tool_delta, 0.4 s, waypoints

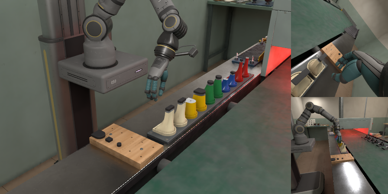R 35 400 832, 0 100 2, -60 1 -80, 23, tips 13 22 104, 20 58 105, 5 58 105. Base. Camera 1277, 0 44 90, 100 0 0

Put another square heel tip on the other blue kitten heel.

R452661539500501503501t500499500i500500500m500500500 B500500500
